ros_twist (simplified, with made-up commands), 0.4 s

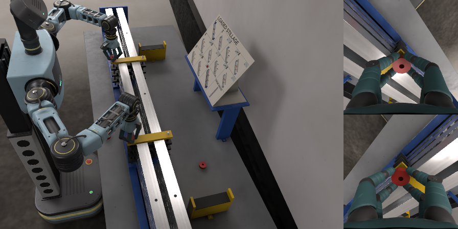R 397 -296 267, 0 0 -100, 67 75 0, 21, tips 19 -19 130, 19 18 130, -19 12 130, -19 -14 130. L 387 302 265, 0 0 -100, -73 68 0, 6, tips 20 13 129, 19 -10 131, -19 -16 130, -19 21 131. Base. Camera 307 -1060 1265, 23 64 -74, 96 -25 8

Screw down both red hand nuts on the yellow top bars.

right_twist: {linear: {x: 0.002, y: 0.000, z: 0.000}, angular: {x: 0.01, y: -0.01, z: -1.95}}
right_gripper: {position: 0.006}
right_thumb: {thumb_x: 0.000, thumb_y: 0.000, thumb_z: 0.000}
right_index: {index_x: 0.000, index_y: 0.000, index_z: 0.000}
right_middle: {middle_x: 0.000, middle_y: 0.000, middle_z: 0.000}
right_ring: {ring_x: 0.000, ring_y: 0.000, ring_z: 0.000}
left_twist: {linear: {x: -0.002, y: 0.000, z: 0.000}, angular: {x: 0.00, y: 0.01, z: -1.96}}
left_gripper: {position: 0.000}
left_thumb: {thumb_x: 0.000, thumb_y: 0.000, thumb_z: 0.000}
left_index: {index_x: 0.000, index_y: 0.000, index_z: 0.000}
left_middle: {middle_x: 0.000, middle_y: 0.000, middle_z: 0.000}
left_ring: {ring_x: 0.000, ring_y: 0.000, ring_z: 0.000}
cmd_vel: {linear: {x: 0.000, y: 0.000}, angular: {z: 0.000}}
